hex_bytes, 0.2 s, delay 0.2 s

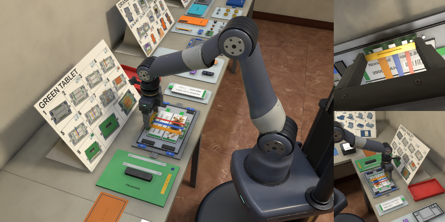R -61 849 885, 0 100 0, 35 0 94, 81. Camera 1673, 0 68 73, 100 0 0

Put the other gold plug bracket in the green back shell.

8008018008008008005A1
